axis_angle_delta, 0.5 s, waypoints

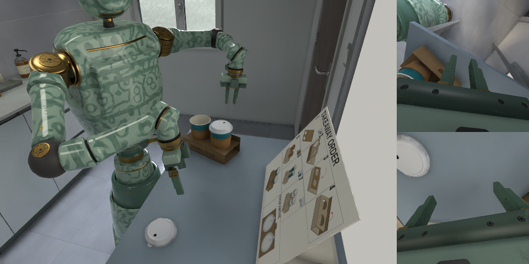R 467 -140 109, 13 8 -99, -60 80 -2, 110. L 352 343 148, -8 -8 -99, 80 59 -11, 25. Base. Camera 880 -555 628, -53 66 -53, 80 60 -5

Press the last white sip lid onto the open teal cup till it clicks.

right position: 1.8 -13.1 -5.1; rotation: -0.43 0.78 0.46 10.2
left position: 0.0 0.0 0.0
base: 0.0 0.0 0.0
